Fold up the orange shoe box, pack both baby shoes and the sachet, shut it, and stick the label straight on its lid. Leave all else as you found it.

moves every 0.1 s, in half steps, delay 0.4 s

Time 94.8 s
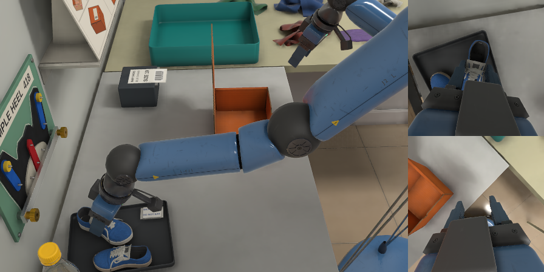C541 R560674531466591525558500581060e648651487 L433702408461591514534500594043e533629399

hold
L500496500500500500496
L500476500
L500452500500500500496
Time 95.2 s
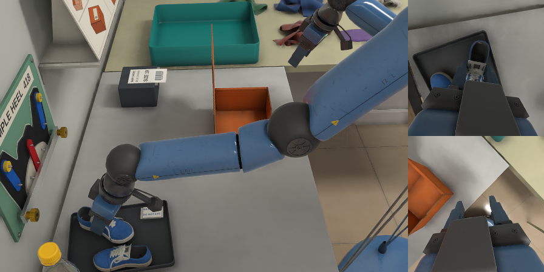C541 R560674531466591525558500581060e648651487 L433702408461591514534500594039e533629399

L500442500
L500444500500500500496
L500466500
L500488500500500500496
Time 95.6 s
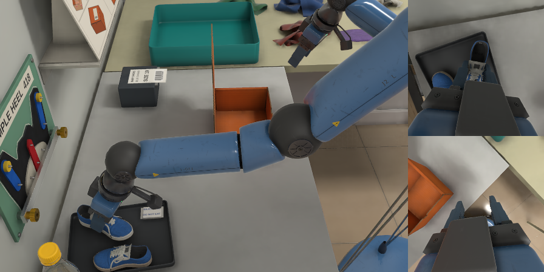C541 R560674531466591525558500581060e648651487 L433699408461591514534500594036e534630399

hold
L500500500500500500506
hold
hold
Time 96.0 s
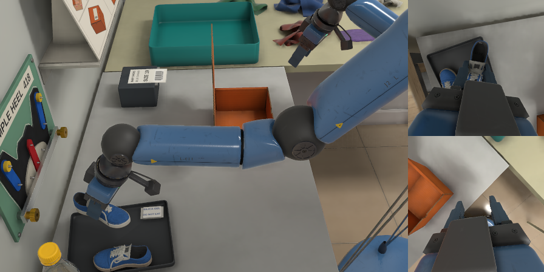C541 R560674531466591525558500581060e648651487 L433689408461591514534500594034e536631399

L501498498
hold
L499498498
hold
hold
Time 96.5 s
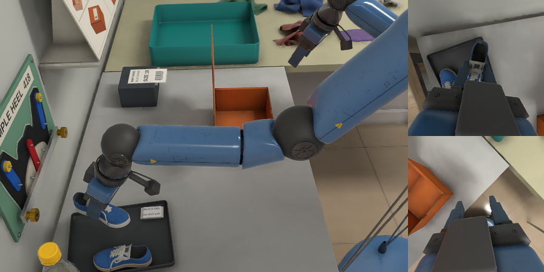C541 R560674531466591525558500581060e648651487 L433690408461591514534500594034e536631399

hold
L526468506500496500500
L555440512500492500500
L582450520500490500500
L595474525500488500500
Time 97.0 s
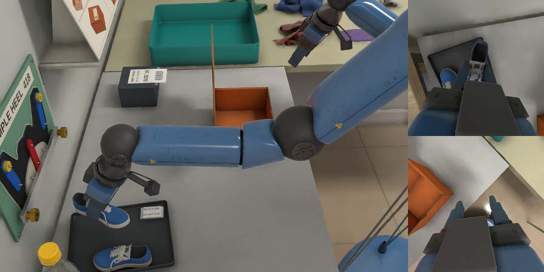C541 R560674531466591525558500581060e648651487 L433689408461591514534500594034e536631399

L604488526500486500500
L604492526499488498500
L602494525499490498500
L602494525500490500500
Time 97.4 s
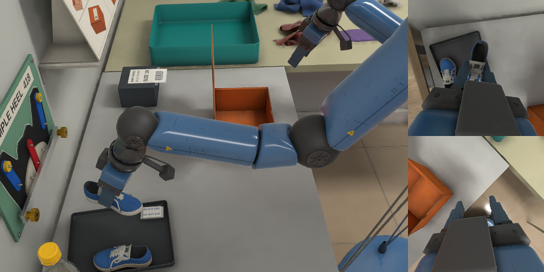C541 R560674531466591525558500581060e648651487 L443681410461591512529500596034e546638400

L604494526502490499500
L606494524502490499500
L607496522499490498500
L606496520499490498500
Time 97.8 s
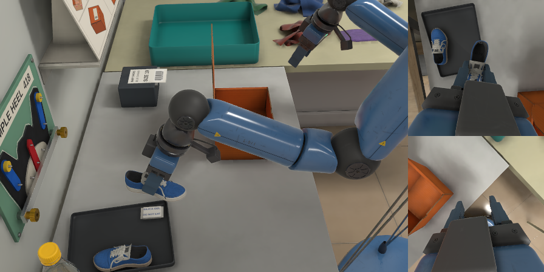C541 R560674532466591525558500581060e648651487 L466679416460591508520500598033e566648402

L605498516500490500500
L605500516500490500500
L602500525500490500500
L593498538502492499500
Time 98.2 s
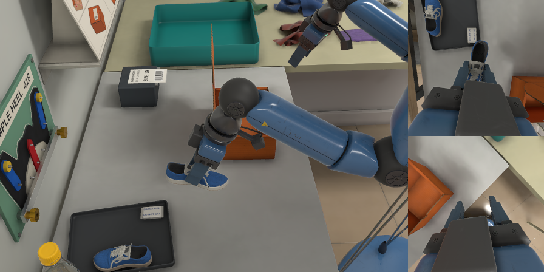C541 R560674531466591525558500581060e648651487 L488678421459591505513500599033e585652401

L567500565501494498500
L538502589
L511500605
L497500608500500500500
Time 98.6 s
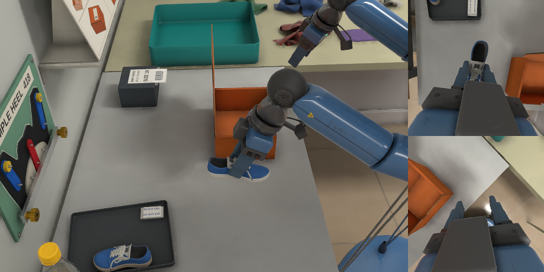C541 R560674531466591525558500581060e648651487 L511677425458591502505500600033e604652394

L493500609
L493498607
L493498607
L493498607
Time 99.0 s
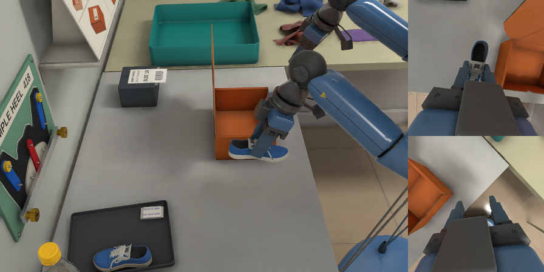C541 R560674531466591525558500581060e648651487 L521677442459591501502500600033e601652393

L492498605
L492498605
L491498606
L491504601
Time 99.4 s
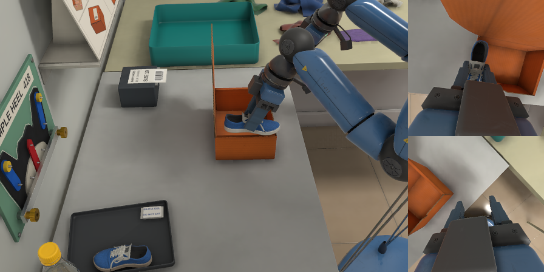C541 R560674531466591525558500581060e648651487 L519677466459591500502501600033e588652406

L495530582
L497558559
L497576530
L498578507
